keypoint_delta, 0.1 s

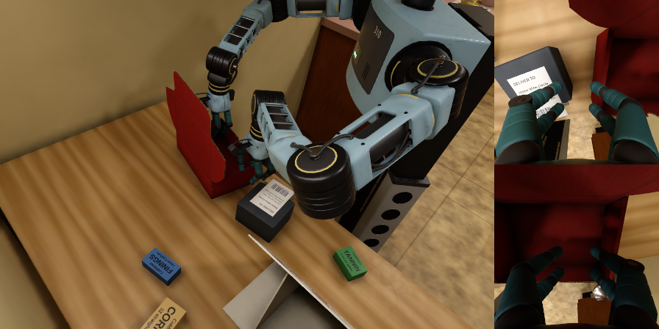R -29 644 812, -5 100 0, -54 -2 84, 38, tips 19 -27 131, 19 27 131, -19 27 131, -19 -27 131. L 90 643 628, -3 100 -1, -54 -1 84, 37, tips 19 26 131, 19 -27 131, -19 -27 131, -19 27 131. Base. Camera 1541, 8 70 71, 99 -11 0

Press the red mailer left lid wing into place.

R499544497502500491498502499t500500500i500500500m500501500r500501500 L500500500t500499500i500500500m500500500r500501501 B500500500
